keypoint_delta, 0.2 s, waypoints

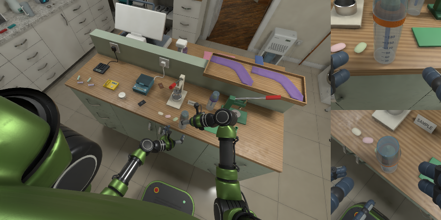R 139 707 387, -18 82 54, 95 -1 32, 77, tips 0 -47 145, 12 47 147, -12 47 146. L 61 837 361, 45 49 75, 86 0 -52, 88, tips 0 53 145, 12 -52 146, -12 -51 146. Base. Camera 948, 0 85 53, 100 0 0

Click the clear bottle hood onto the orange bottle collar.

R500500500496500499504500501i500500500 L499496497503502498495502502t500500500i500500500m500500500 B500500500
